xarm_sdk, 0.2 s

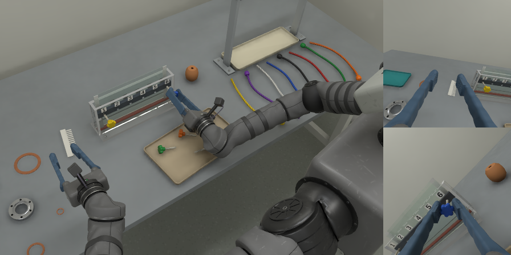R 682 -46 96, 99 -14 0, -11 -78 -62, 23. L 628 394 204, 97 -15 -17, -15 -99 0, 42. Camera -41 622 1118, 44 -46 -77, -69 -72 5
right.set_servo_cartesian([681.8, -46.4, 96.3, -89.9, -51.9, -98.1])
right.set_gripper_position(160)
left.set_servo_cartesian([627.5, 394.1, 204.5, -179.8, -79.9, -8.7])
left.set_gripper_position(290)

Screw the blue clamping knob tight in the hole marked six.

right.set_servo_cartesian([680.7, -44.6, 95.1, -90.2, -13.6, -98.0])
right.set_gripper_position(135)
left.set_servo_cartesian([627.8, 394.2, 204.2, -179.9, -79.9, -8.6])
